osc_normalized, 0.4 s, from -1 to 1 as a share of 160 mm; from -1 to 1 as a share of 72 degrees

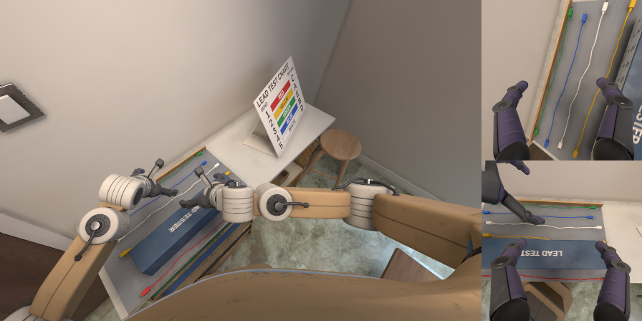R 390 51 199, 60 39 -70, 55 -83 0, 114, tips 0 -66 146, 0 65 147. L 465 193 164, 58 -2 -81, -55 -75 -38, 114, tips 0 66 146, 0 -65 147. Base. Camera 87 -14 738, 58 -12 -81, -20 -98 0

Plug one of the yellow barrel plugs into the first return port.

[-0.001, 0.002, 0.000, 0.000, 0.000, 0.000, -0.40, 0.000, 0.043, 0.002, 0.000, -0.085, 0.002, -0.255, 0.233, -0.075, 0.018, 0.125, -0.045, -0.40, 0.000, -0.043, 0.002, 0.000, 0.085, 0.002, 0.000, 0.000, 0.000]
